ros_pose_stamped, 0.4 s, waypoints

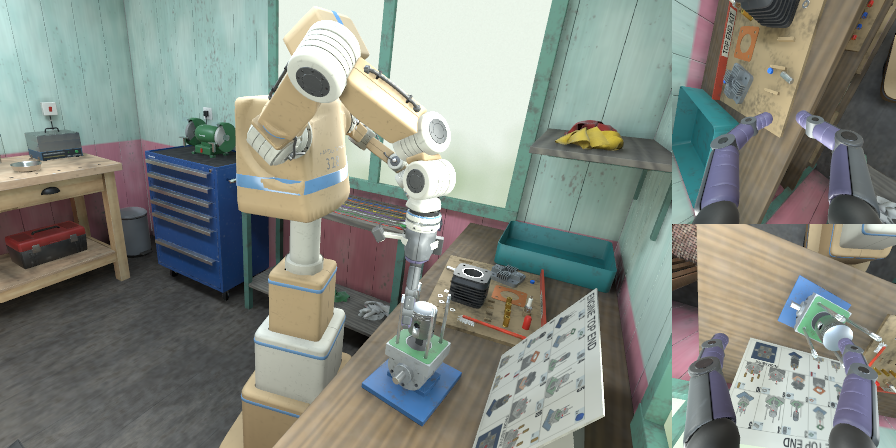R 372 -415 1127, 0 0 -100, 0 100 0, 126, tips 0 -74 146, 0 74 147. L 392 383 974, 59 -35 -73, -81 -20 -56, 27, tips 0 22 146, 0 -21 147. Base. Camera 392 -1073 1519, -24 90 -36, 96 28 6
right_pose: {position: {x: 0.3719, y: -0.4148, z: 1.1273}, orientation: {x: 0.000, y: -1.000, z: 0.000, w: 0.001}}
right_gripper: {position: 0.1261}
right_thumb: {thumb_x: 0.0000, thumb_y: -0.0744, thumb_z: 0.1461}
right_index: {index_x: 0.0000, index_y: 0.0737, index_z: 0.1467}
left_pose: {position: {x: 0.3917, y: 0.3828, z: 0.9744}, orientation: {x: -0.686, y: 0.628, z: -0.361, w: 0.075}}
left_gripper: {position: 0.0269}
left_thumb: {thumb_x: 0.0000, thumb_y: 0.0223, thumb_z: 0.1461}
left_index: {index_x: 0.0000, index_y: -0.0211, index_z: 0.1467}
base: {forward: 0.0000, left: 0.0000, turn_left: 0.000}

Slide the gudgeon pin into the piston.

right_pose: {position: {x: 0.3720, y: -0.4149, z: 1.1273}, orientation: {x: 0.000, y: -1.000, z: 0.000, w: 0.001}}
right_index: {index_x: 0.0000, index_y: 0.0736, index_z: 0.1468}
left_pose: {position: {x: 0.4239, y: 0.3546, z: 0.9410}, orientation: {x: -0.775, y: 0.456, z: -0.437, w: 0.001}}
left_gripper: {position: 0.0271}
left_thumb: {thumb_x: 0.0000, thumb_y: 0.0226, thumb_z: 0.1462}
left_index: {index_x: 0.0000, index_y: -0.0214, index_z: 0.1470}
